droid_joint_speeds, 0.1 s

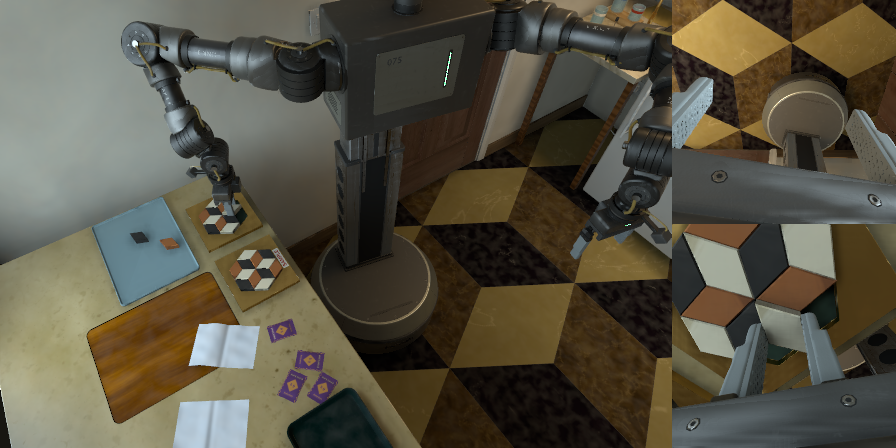R joints 83 131 -140 134 -41 -31 5, 10 -493 38, 0 0 -100, -95 31 0, 29. L joints 105 31 -115 90 -73 13 148, 571 272 206, 0 0 -100, 0 -100 0, 110. Torso joints 890. Base. Camera 947 -482 1108, -57 19 -80, 34 94 -2

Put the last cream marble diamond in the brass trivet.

[0.08, -0.03, -0.10, -0.05, 0.03, -0.03, -0.02, 0.84, 0.00, 0.00, 0.00, 0.01, 0.00, 0.00, 0.01, 0.00, 0.000, 0.000, 0.000, 0.00]
